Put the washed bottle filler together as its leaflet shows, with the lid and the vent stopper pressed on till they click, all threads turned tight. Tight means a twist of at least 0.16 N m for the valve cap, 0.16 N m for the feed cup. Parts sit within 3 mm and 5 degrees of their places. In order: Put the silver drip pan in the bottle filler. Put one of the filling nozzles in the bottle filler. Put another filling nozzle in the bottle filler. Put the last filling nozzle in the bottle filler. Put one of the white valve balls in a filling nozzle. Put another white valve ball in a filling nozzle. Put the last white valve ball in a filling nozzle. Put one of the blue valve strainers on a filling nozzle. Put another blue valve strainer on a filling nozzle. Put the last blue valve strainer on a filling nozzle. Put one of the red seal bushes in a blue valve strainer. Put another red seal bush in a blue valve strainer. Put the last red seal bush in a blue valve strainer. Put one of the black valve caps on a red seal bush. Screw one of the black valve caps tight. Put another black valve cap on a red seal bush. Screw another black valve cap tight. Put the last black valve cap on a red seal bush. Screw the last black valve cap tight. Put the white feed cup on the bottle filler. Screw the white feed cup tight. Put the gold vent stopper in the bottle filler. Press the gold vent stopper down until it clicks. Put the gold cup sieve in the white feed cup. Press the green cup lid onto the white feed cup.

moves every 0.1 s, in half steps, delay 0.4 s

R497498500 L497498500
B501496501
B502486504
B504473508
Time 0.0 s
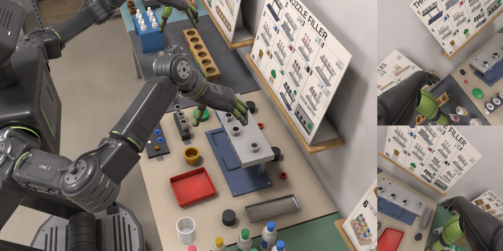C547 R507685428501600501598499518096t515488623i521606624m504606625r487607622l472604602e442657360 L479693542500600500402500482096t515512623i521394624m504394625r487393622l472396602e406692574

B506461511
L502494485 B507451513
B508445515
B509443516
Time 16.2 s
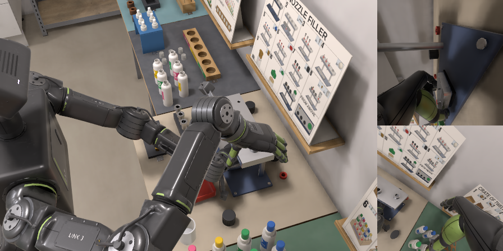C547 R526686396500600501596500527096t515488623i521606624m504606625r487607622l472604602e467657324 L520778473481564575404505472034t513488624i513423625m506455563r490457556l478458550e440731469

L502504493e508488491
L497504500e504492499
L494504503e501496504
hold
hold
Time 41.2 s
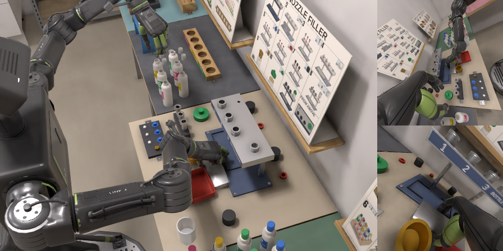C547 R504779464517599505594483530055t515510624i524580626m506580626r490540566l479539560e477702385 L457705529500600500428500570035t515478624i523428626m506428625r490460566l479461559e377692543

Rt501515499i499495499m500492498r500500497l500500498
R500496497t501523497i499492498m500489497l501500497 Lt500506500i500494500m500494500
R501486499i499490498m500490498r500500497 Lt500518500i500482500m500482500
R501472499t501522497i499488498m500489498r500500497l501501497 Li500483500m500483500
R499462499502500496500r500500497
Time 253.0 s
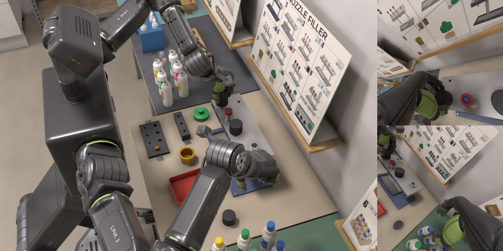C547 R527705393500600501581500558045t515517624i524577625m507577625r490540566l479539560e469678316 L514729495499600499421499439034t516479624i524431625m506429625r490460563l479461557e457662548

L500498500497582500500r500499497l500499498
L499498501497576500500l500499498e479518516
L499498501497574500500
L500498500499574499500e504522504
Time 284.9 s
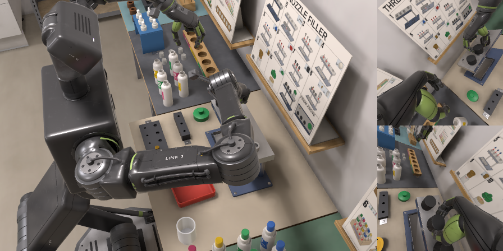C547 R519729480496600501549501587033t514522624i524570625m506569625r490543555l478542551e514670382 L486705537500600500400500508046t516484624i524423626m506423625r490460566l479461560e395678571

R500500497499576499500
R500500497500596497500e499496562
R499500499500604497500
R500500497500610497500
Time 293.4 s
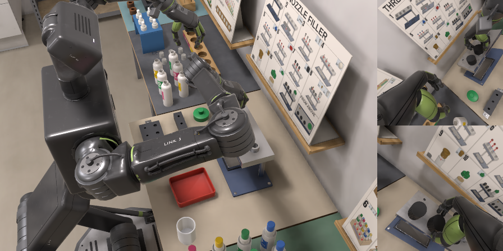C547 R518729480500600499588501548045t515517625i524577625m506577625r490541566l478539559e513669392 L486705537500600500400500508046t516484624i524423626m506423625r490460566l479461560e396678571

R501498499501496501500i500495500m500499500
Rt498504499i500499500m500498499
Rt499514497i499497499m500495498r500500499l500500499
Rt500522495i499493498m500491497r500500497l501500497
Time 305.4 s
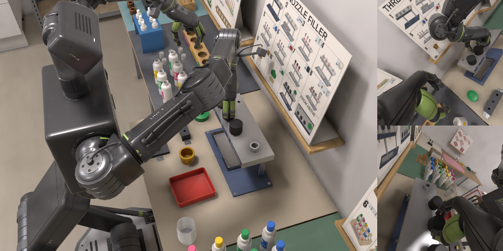C547 R518730480500600500484500401036t517520625i525570626m506572625r490543555l478542551e497669436 L486705538500600500400500508046t516484624i524423626m506423625r490460566l479461560e395678571

R500500497501410501500l501499504e534514457
R500498497503402500500i500499500r500500504l500500503e532504452
R499498499501400499500t500501500m501501500r500500502l500500502e531504448
R500500497500400500500r500500502
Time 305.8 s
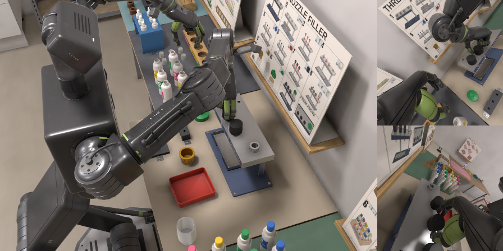C547 R518730480500600500514500401047t516515625i524578626m506577625r490542560l478540554e499670433 L486705538500600500400500508046t516484624i524423626m506423625r490460566l479461560e396678571

R499500499501398501500m501501500e529492434
R499498499501400501500r500500502l501500501
R497498497501400501500r500499501
R497498497500400500500r500499501
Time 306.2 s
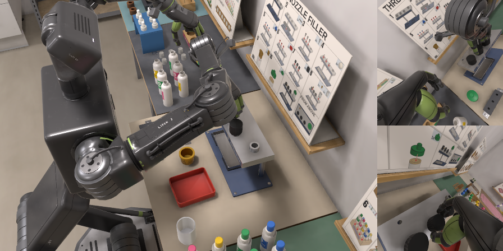C547 R518730480500600500577500436045t515516625i524577626m506576625r490541564l478540558e506670421 L486705538500600500400500508046t516484624i524423626m506423625r490460566l479461560e396678571

R497498497501398501500l500499501
R497498497501400501500m499500500
R497498497501400501500t500505500i500494500m499495500
R499498499501402501500
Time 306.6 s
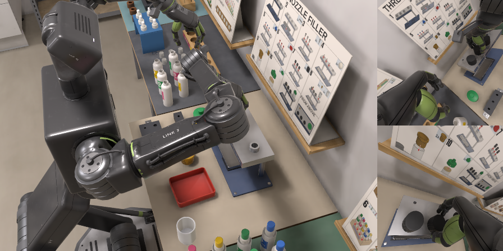C547 R518730480500600500600500507046t515517625i524577626m507577625r490540566l479540559e511668405 L486705537500600500400500508046t516484624i524423626m506423625r490460566l479461560e396678571

R500500500501408501500t500505500i500494500m500495500e502510445
R503498500501440501500t500505500i500493500m500495500
R503496500t499500500i500493500m501500500
R500498500501498501500t499504499i500497499m500499499
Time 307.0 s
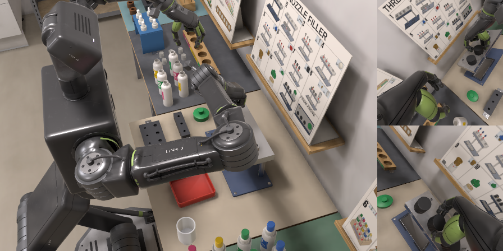C547 R518730480500600499569501573038t515520625i524573626m506573625r490540566l479539560e514671387 L486705537500600500400500508046t516484624i524423626m506423625r490460566l479461560e396678571

Rt500514497i499495498m500496498r500500498l500501498
R500498497t501523494i499493497m500492497r500500497l501500497
R500496497501506501500i499492498m500492498l501500497
R501498499500538500500t501524494i498491498m500491498r500500497l501501497e503510516
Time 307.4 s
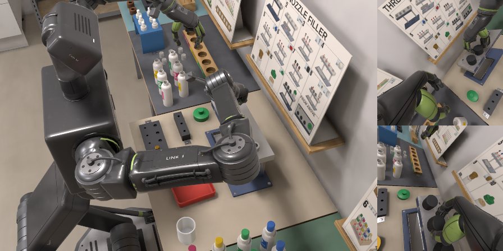C547 R518730481500600499547501588036t516518625i524568626m506571625r490540566l479539560e514671383 L486705538500600500400500508046t516484624i524423626m506423625r490460566l479461560e395678571

R501498499500578500500t502523494r500500497l501500497
R503496497500600500500r500500497l500500498
R503496497499608499500i499490497m499490497r500500497l500500498
R503496497499610499500
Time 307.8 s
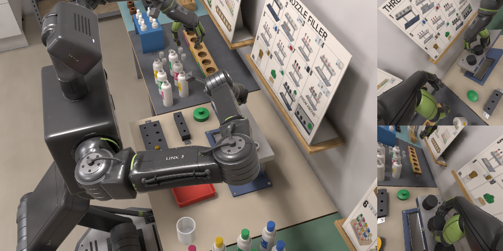C547 R518730480499600499556501583033t516521624i524568625m506570625r490540563l479539556e514672384 L486705537500600500400500508046t516484624i524423626m506423625r490460566l479461560e396678571

R502496496499608499500r500501497l500501498
R500496494499608499500
R500496494499610499500
R500496494499610499500r499501499l500501499
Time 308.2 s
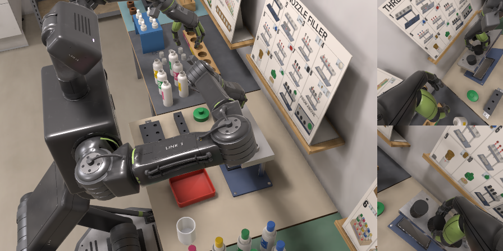C547 R518730480499600501598501521033t516521624i524568625m506570625r491540559l479540553e513669400 L486705538500600500400500507046t516484624i524423626m506423625r490460566l479461560e396678571

R499496496499608499500
R497496494497606500500e466506570
R496496496497606500500r500502499l500501499e457482568
R496496496499606499500e455478561
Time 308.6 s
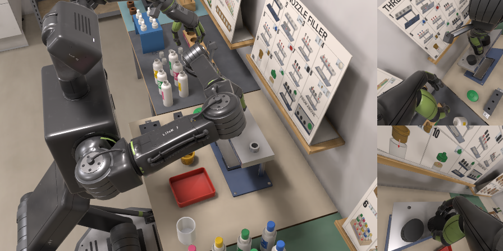C547 R519730480499600501583501444033t516521624i524568625m506570625r490541557l479541552e508672419 L486705538500600500400500508046t516484624i524423626m506423625r490460566l479461560e396678571

R496496496500604497500e460490552
R497494497501570499500e473494532
R497494497501528499500
hold
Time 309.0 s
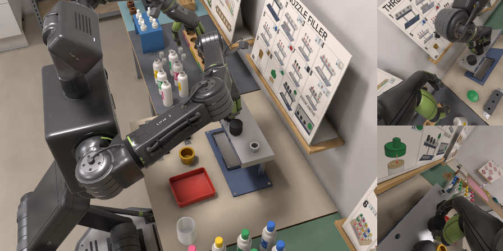C547 R518730480500600500518500402033t515522624i525568625m506570625r490543556l478542551e500670432 L486705538500600500400500508046t516484624i524423626m506423625r490460566l479461560e396678571

R497494497500500500500
hold
Rt502518496i498491498m500491497
R496496498500502500500t501508499i499496499m500496499
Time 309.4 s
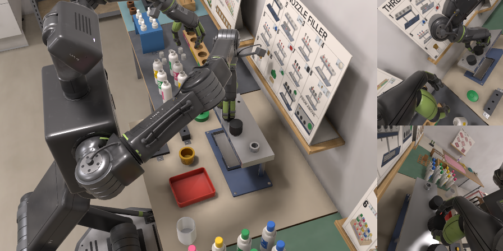C547 R518730480501600500486500401033t516522624i525568625m506571625r490543556l478542551e497669436 L486705537500600500400500508046t516484624i524423626m506423625r490460566l479461560e396678571

R496496498500504500500t500499500i500501500m500501500
Rt500497500i500503500m500503500
R497496497500498500500t500496500i500504500m500504500
R499498499500484500500t499495500i500507500m500505500r500498504l500498503
R499498499501466501500t499497500i499506500m500503500r500499504e507502493
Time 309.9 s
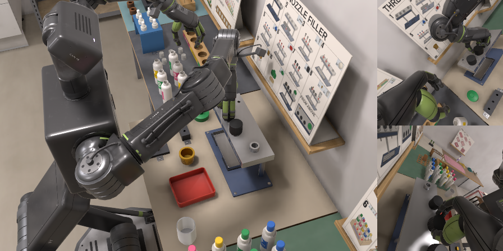C547 R518730480500600500485500401035t516521625i525570625m506572625r490543556l478542551e497670436 L486705537500600500400500508046t516484624i524423626m506423625r490460566l479461560e396678571

R499500499501438501500t499499500i499503500m501501500r500498507l501498506e520506477
R500500497500412500500l500500504e530512462
R500498497500398500500t500501500i500499500r500500503l500500502e532506452
R500498497500396500500r500500502l500500502e533502444
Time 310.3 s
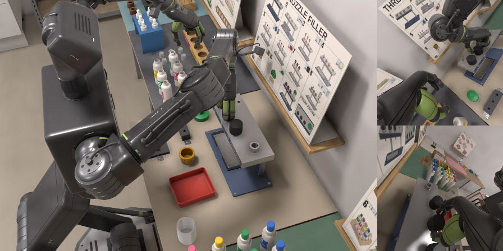C547 R518730480500600500503500400046t515516624i524577626m506577625r490542559l478540553e497669435 L486705538500600500400500508046t516484624i524423626m506423625r490460566l479461560e396678571

R500500497501396501500m501504500r500500502e533500438
R500500497501396501500m500502500
R497498497500396500500r500500501l501500501
R496496498500396500500
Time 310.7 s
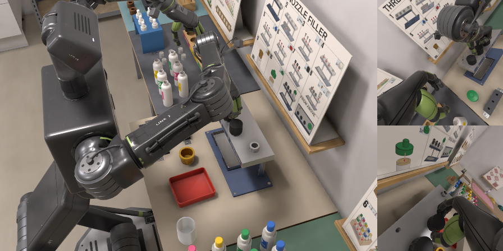C547 R518730480500600500563500423045t515517624i524577626m506576625r490541564l478540557e504670425 L486705538500600500400500508046t516484624i524423626m506423625r490460566l479461560e396678571

R497498497501396501500m500499500l500500501
R497498497501396501500l500499501
R497500497501396501500
R497500497501396501500t500504500i500496500m500497500
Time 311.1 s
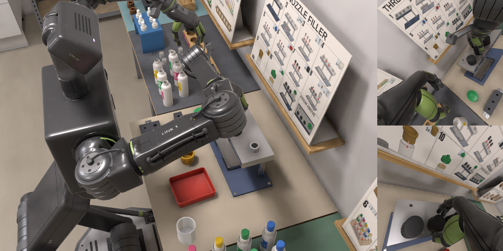C547 R518730480500600499600500490045t515517624i524577626m506577625r490541565l479540559e510667409 L486705537500600500400500508046t516484624i524423626m506423625r490460566l479461560e396678571

R500498497501402501500t500505500i500495500m500495500
R501498499501412501500t500505500i500495500m500495500e502512448
R501498501501430501500t500504500i500494500m500495500
R501498501501462501500t500499500i500494500m499500500
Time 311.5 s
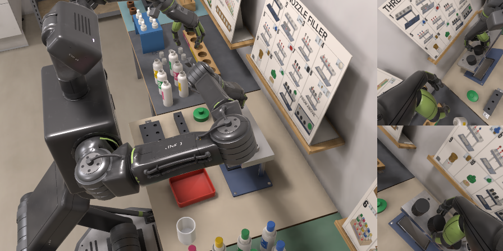C547 R518730480500600499571500570041t515519624i524575626m506575625r490541566l479539560e514669390 L486705537500600500400500508046t516484624i524423626m506423625r490460566l479461560e396678571

Ri500494500m500501500
R503498497501500501500t499505499i500498499m500498499
Rt500521496i499493498m500491498r500500498l500501498
R500498497t501534490i498487496m500485495r500500497l501500497
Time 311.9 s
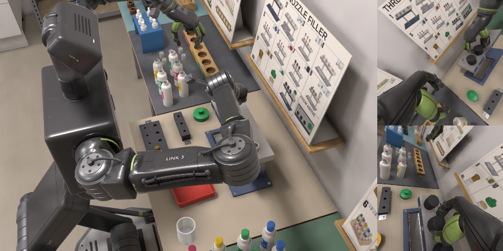C547 R518730481501600499537500593036t517519625i524569626m506571625r490541566l479539560e514672382 L486705538500600500400500508046t516484624i524423626m506423625r490460566l479461560e395678571

R500498497500514500500t502538487i497483495m499484494l501501497e503508506
R501498499499548501500t501536487r500500497l501501497e503508519
R501498499499578501500t501536487i497482494m499483494r500500497
R503498497500596500500i498482494l500500498
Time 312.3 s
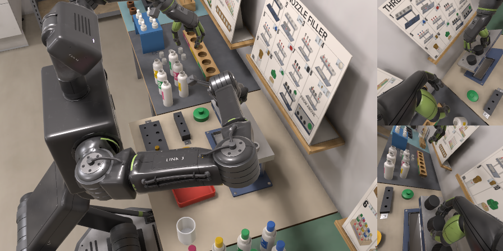C547 R518730480500600500537500593032t517521625i524567625m506569625r490541564l479539558e514672382 L486705537500600500400500508046t516484624i524423626m506423625r490460566l479461560e396678571

R503498497500604497500r500500497l500500498
R503498495499606499500
R503498495499608499500r500501497l500501498
R502498496499608499500
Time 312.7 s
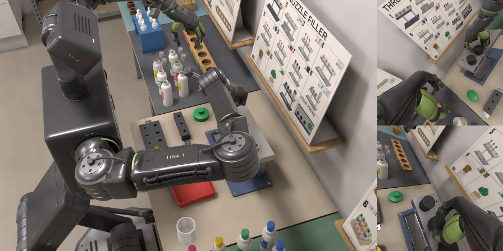C547 R518730481499600500577501564031t517522625i523567625m505569625r490541561l479540555e514671389 L486705538500600500400500508046t516484624i524423626m506423625r490460566l479461560e396678571

R500498494499608499500
R500496494500608500500r499501499l500501499
R497496494499608499500
R497496494499606499500e469514571
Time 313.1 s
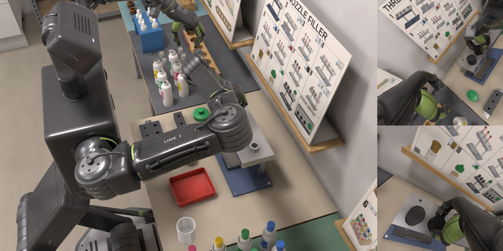C547 R519730481500600500598500481031t516522625i524567625m505569625r491541557l479541552e511669409 L486705538500600500400500508046t516484624i524423626m506423625r490460566l479461560e396678571

R496498496499604499500e461492567
R495498494499606499500e457480563
R493496495500602500500e459484553
R493496495501566499500t507536487m499481492r500501499e474492534
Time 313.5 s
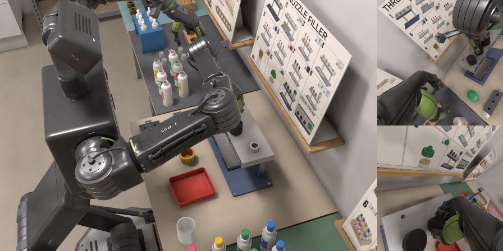C547 R519730480500600500554500416031t515522624i524567625m505569625r490542557l478542551e505673425 L486705538500600500400500508046t516484624i524423626m506423625r490460566l479461560e396678571

R492496497503526500500
Rt512535487m499479491
hold
R490496498500502500500t514536487
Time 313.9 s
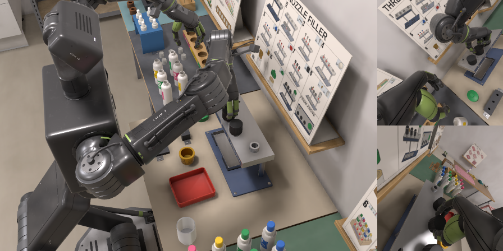C547 R519730480501600499500499400031t510523624i525566625m506571626r490542556l478542551e498669435 L486705538500600500400500508046t516484624i524423626m506423625r490460566l479461560e396678571

R490496498500520500500e489502515
R492496497501540501500e486502520
R490496498501534501500t516536486e488502516
Rt519536487m497478491
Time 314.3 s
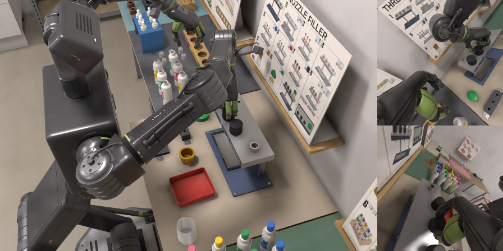C547 R519730480501600500497500400031t510522624i525566625m508571626r490543556l478542551e498669435 L486705537500600500400500508046t516484624i524423626m506423625r490460566l479461560e395678571

Rt521536487
Rt522536486
R490496498501504501500t516530491i496487496m499482493
R490496498501506501500t508512498i498495499m500493498
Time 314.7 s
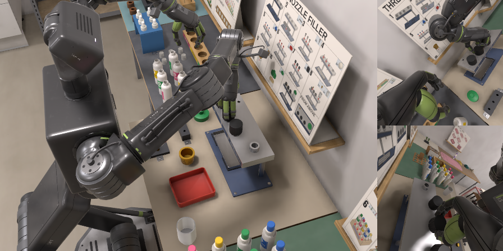C547 R519730480501600500478500402030t507523624i526564625m507571626r490543556l478542551e496669437 L486705538500600500400500508046t516484624i524423626m506423625r490460566l479461560e395678571

Rt500499500i500501500m500501500
Rt500497500i500503500m500503500
Rt500495500i499504500m500505500
R496498498501500501500t504492500i499510500m500509500r500498503l500500502
R499500499501496501500t506495500i498510499m499503499r500498506l501498505
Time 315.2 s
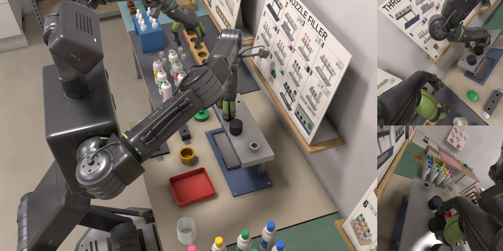C547 R519730480501600500477500403031t506522624i527565625m507572626r490543556l478542551e496669437 L486705538500600500400500508046t516484624i524423626m506423625r490460566l479461560e395678571

R500500497500482500500t506499500i497507499r500499504l500499503e501502499
R501500499500464500500i498501500m499497500r500500502l501498505e507506493
R500500497500438500500t502502500r500500502e518506478
R497500497501416501500e529508466
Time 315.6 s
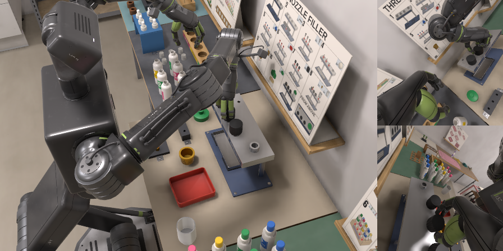C547 R518730480500600500477500403048t510515624i526576625m507580625r490541559l478541553e495669437 L486705538500600500400500508046t516484624i524423626m506423625r490460566l479461560e395678571

R497498497501404501500t501501501i500499500r500500502l500500502e534510457
R499496499500402500500t501504501i499495500m500495500r500499504e534514451
R503498497501402499500t501504500m501496500
R504500496503406500500t501505500i500495500m501501500r500500502e530500441
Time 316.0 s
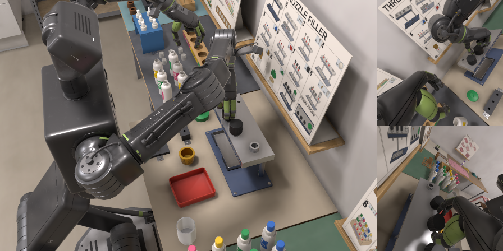C547 R518730480500600500511500401046t514516624i524578625m506577625r490541562l479539558e500670432 L486705538500600500400500508046t516484624i524423626m506423625r490460566l479461560e396678571

R502498496500438500500t501505500i500495500
R497498497500476500500t499500500i500495500e509512486
R497498497t499500500i500495500
Rt499507499i500497500m500498500
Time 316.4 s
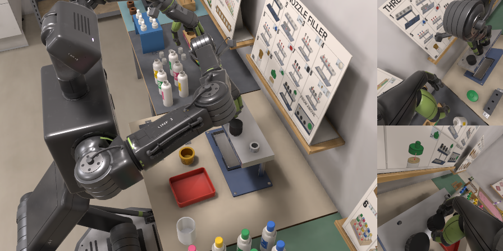C547 R518730480500600500574500433038t515520624i523573625m506572625r490540566l479539559e507671420 L486705537500600500400500508046t516484624i524423626m506423625r490460566l479461560e396678571

Rt501520496i499492498m500491498r500500498l500500498
R497498497500506500500t502524494i499490497m500490497r500500497l501500497
R499498496500544500500t501519495i499491497m500493498r500500497
R499498496500582500500t502522494i498489497m499492497r500500497l501501497e477514553
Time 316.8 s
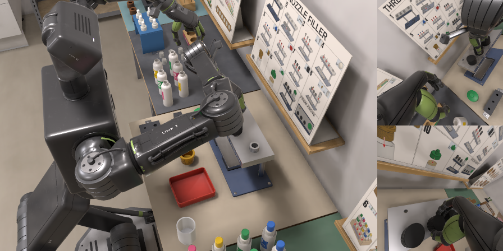C547 R518730480500600500586500449038t516519625i524569626m506574625r490540566l479539559e508672418 L486705538500600500400500508046t516484624i524423626m506423625r490460566l479461560e396678571

R499496496499568499500t505525493i497488497m499490497r500500497
Rt510529491i497486496m499488496r500500497l500500498
Rt512531490i497485496m499485495r500500497l500500498
Rt514534488i497484495m499484494l500500498
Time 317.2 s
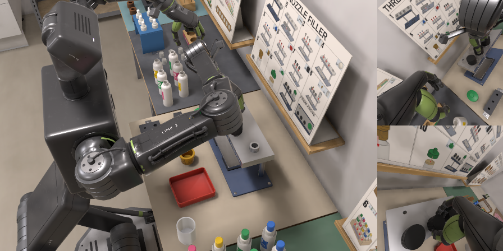C547 R518730480500600501573501432033t511522624i525569625m507572625r490540563l479539557e506674424 L486705538500600500400500508046t516484624i524423626m506423625r490460566l479461560e396678571

Rt511528491i497487496m499487495 Lt499505500i500495499m500495500
Rt504511498i499495499m499495499r500500501l500500501 Lt499510500i500489499m500489500
Rt499499500i500501500m500501500 Li500490500
Rt500497500i500503500m500503500 Lt500506500
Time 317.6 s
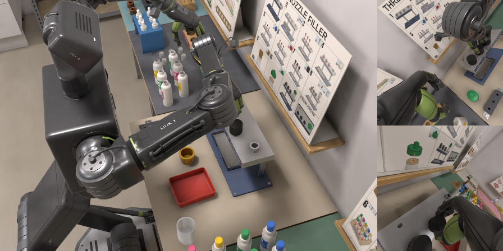C547 R519730480500600500558500418032t509523624i525568625m507572625r490540559l479540554e505674426 L486705538500600500400500508046t516484624i524423626m506423625r490460566l479461560e396678571

Rt500496500i500505500m500505500
Rt502495500i499508500m500507500r500500502l500500502
Rt504496500m499508500l501499503
Rt504498500i499503500m499508501r500500502l501498503
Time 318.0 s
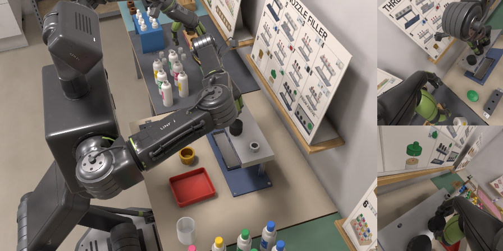C547 R518730480500600500558500418035t509521624i526569625m507573625r490540560l478540554e505674426 L486705538500600500400500508065t515493624i524413625m506413625r490460566l479461560e396678571

Rt503500500i499500500r500500502l501499503e497494503
Rm499506501r500500502l500500502
R500496494t501501500r500500502 L499498493
R500480494r500500502l500500501 L501504475500502500500
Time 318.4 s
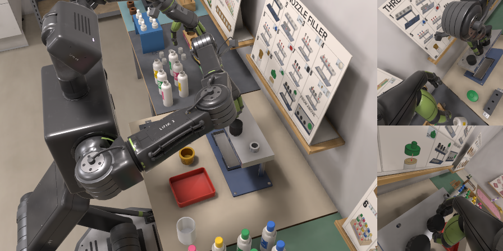C547 R518730480500600500557500418046t512516624i525577625m507577624r490540562l479539556e505674426 L486705538500600500400500508067t515494624i524412625m506412625r490460566l479461560e396678571

R501460489501498501500e496468493 L503510449499506501500
R503458465503484500500m500498500e508454461 L506518420499510501500
R506466435503468500500m501494500e520448423 L509524398499514501500
R509476408503454500500e517432393 L509528387499516501500
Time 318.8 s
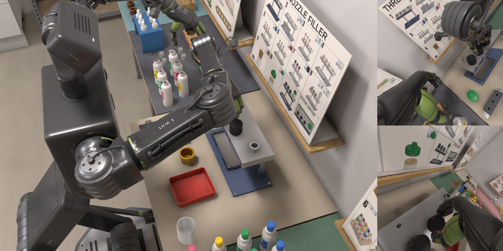C547 R518729480500600499557499418047t514517624i524577625m506581625r490540564l479539559e504672426 L486705537500600500400500508067t515494624i524412625m506412625r490460566l479461560e396677571

R510482394501444501500e510430370 L508530383500516503500
R509486387500442503500e507454357 L506530384499516501500
R508486386500440503500m500499500 L505532386500516500500
R508488386500440500500 L504532387500516500500
